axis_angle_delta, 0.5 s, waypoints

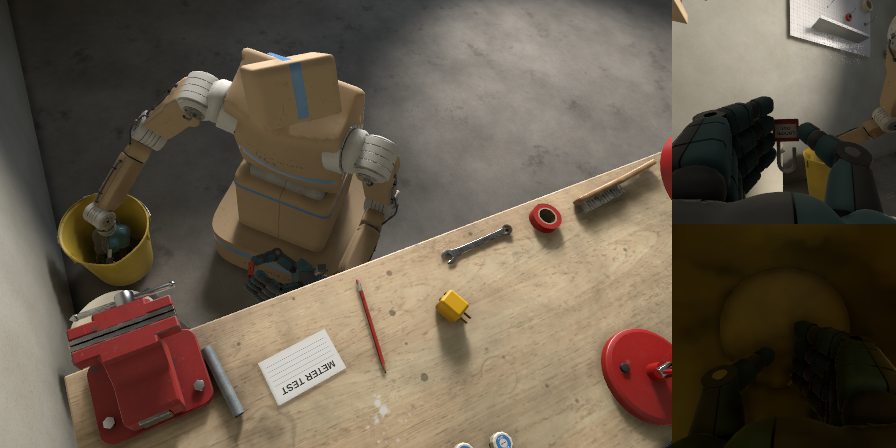R 378 -535 33, 0 2 -100, 51 -86 -2, 25, tips 0 -27 180, 43 24 183, 14 24 183, -14 24 183, -43 24 183. L 433 50 490, 34 -86 38, -93 -37 0, 32, tips 0 34 180, 43 -25 183, 14 -25 183, -14 -25 183, -43 -25 183. Camera 916 290 1707, -51 -7 -86, -34 93 13

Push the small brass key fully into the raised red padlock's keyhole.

right position: 0.4 1.0 0.0; rotation: 0.17 -0.18 0.97 9.9; gripper: 2.6; thumb: 0.0 0.0 0.0; index: 0.0 0.1 0.0; middle: 0.0 0.1 0.0; ring: 0.0 0.1 0.0; little: 0.0 0.2 0.1
left position: 0.0 0.0 0.0; rotation: -1.00 -0.05 -0.03 0.1; gripper: 1.7; thumb: 0.0 -2.4 -0.7; index: 0.0 1.1 -0.3; middle: 0.0 1.3 -0.5; ring: 0.0 1.4 -0.5; little: 0.0 1.1 -0.3
